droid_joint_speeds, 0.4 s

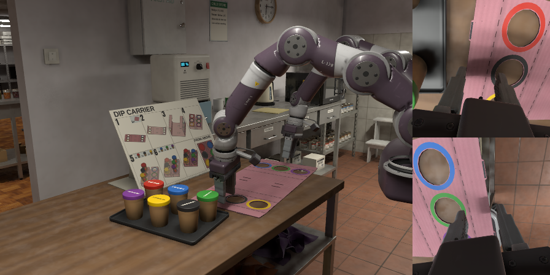R joints 15 47 12 85 22 35 -32, 531 -264 40, 11 19 -98, 0 -98 -19, 45. L joints 10 48 8 88 19 34 -26, 533 231 41, 10 -17 -98, -1 -99 17, 45. Torso joints 730. Base. Camera 18 1100 447, 54 -81 -23, -83 -55 -1

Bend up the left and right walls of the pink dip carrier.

[0.28, 0.13, 0.17, -0.13, 0.97, 0.26, -1.01, 0.52, -0.15, 0.19, -0.04, -0.15, -0.58, 0.07, 0.61, 0.52, 0.001, 0.000, 0.000, 0.000]
